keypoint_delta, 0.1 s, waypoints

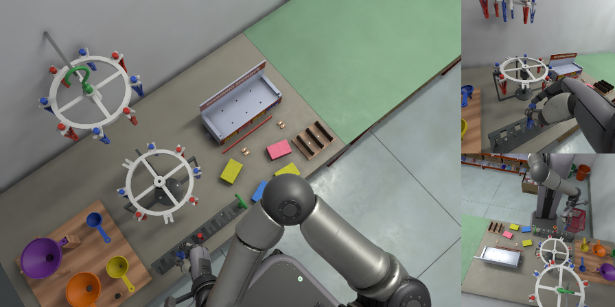R -124 902 12, -62 77 14, 22 0 97, 3, tips 13 28 105, 14 51 105, 5 37 58, -8 34 51. Base. Camera 1092, 0 96 29, 100 0 0

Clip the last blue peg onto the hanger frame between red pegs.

R475499541503500523506500513t501504499i500497499m500500501r500501499 B500500500
